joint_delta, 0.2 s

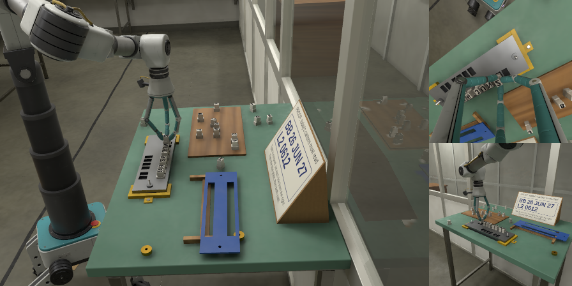R joints 54 76 -87 128 61 -74 53, 376 -366 57, -2 -5 -100, 100 7 -3, 10, tips 0 -14 199, 5 3 196, -13 7 199. Torso joints 523. Base. Camera 92 -1478 680, 33 80 -50, 91 -40 -5

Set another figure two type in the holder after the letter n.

R498482494494485482499490t500515495i494496497m515482492 B500500500
